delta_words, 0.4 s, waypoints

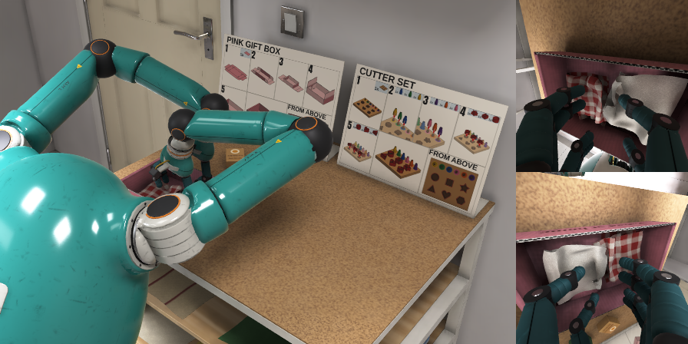R -214 814 1229, -22 92 31, -75 -37 55, 48, tips 0 -33 145, 12 32 146, -12 32 147. L -184 821 1301, -34 92 18, 74 39 -55, 47, tips 0 33 146, 12 -32 146, -12 -31 147. Base. Camera 897, 0 53 85, 100 0 0

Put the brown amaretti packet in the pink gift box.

R right 41 up 51 near 8 tipnear 7 tipright 9 open 7t500496500i500504500m500505500 L right 1 up 49 away 18 tipnear 7 tipright 10 open 8t500504500i500496500m500494500 B500500500
